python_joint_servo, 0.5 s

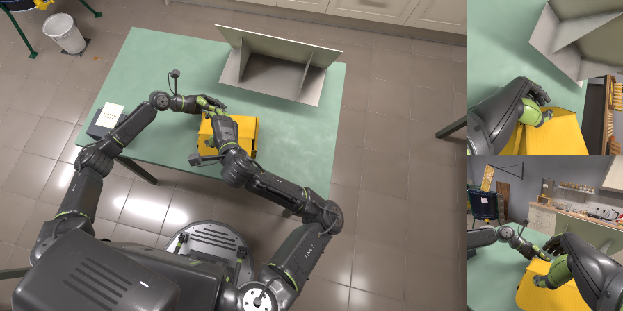R joints 58 31 -51 129 33 -77 74, 465 8 210, 24 53 -82, 93 12 35, 60, tips 15 9 125, 21 85 126, 4 85 126, -12 85 122, -27 87 109. L joints 57 26 -55 67 98 -50 72, 615 19 77, -13 -98 -13, -72 0 70, 15, tips 15 -32 124, 21 -62 126, 4 -62 125, -13 -62 122, -28 -64 109. Torso joints 353. Base. Camera 165 -174 909, 32 12 -94, 24 -97 -4
right.servo_j([1.017, 0.533, -0.896, 2.249, 0.571, -1.347, 1.299])
right.gripper.move(0.060)
right.move_thumb(0.015, 0.009, 0.125)
right.move_index(0.021, 0.085, 0.126)
right.move_middle(0.004, 0.085, 0.126)
right.move_ring(-0.012, 0.085, 0.122)
right.move_little(-0.027, 0.087, 0.109)
left.servo_j([0.989, 0.461, -0.963, 1.166, 1.708, -0.867, 1.259])
left.gripper.move(0.015)
left.move_thumb(0.015, -0.032, 0.124)
left.move_index(0.021, -0.062, 0.126)
left.move_middle(0.004, -0.062, 0.125)
left.move_ring(-0.013, -0.062, 0.122)
left.move_little(-0.028, -0.064, 0.109)
torso.move(0.353)
base.move(0.000, 0.000, 0.000)

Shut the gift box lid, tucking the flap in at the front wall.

right.servo_j([1.013, 0.513, -0.972, 2.326, 0.438, -1.465, 1.322])
right.gripper.move(0.095)
right.move_thumb(0.015, -0.008, 0.125)
right.move_index(0.021, 0.102, 0.125)
right.move_middle(0.004, 0.101, 0.125)
right.move_ring(-0.012, 0.102, 0.122)
right.move_little(-0.028, 0.101, 0.103)
left.servo_j([0.989, 0.460, -0.963, 1.165, 1.708, -0.867, 1.259])
left.move_little(-0.027, -0.065, 0.109)
